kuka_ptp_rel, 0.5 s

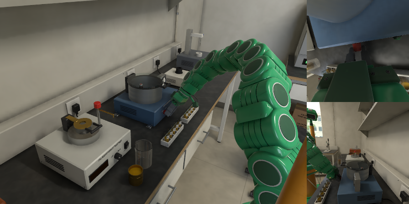R joints -24 13 28 17 -8 21 -53, 717 93 42, 4 55 -83, 66 -64 -40, 22. Camera -209 438 653, 84 -24 -49, -26 -97 2

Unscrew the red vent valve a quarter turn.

PTP_REL {A1 -1.67, A2 3.88, A3 0.43, A4 -4.66, A5 15.53, A6 7.99, A7 -3.22}
GRIP(13.5)
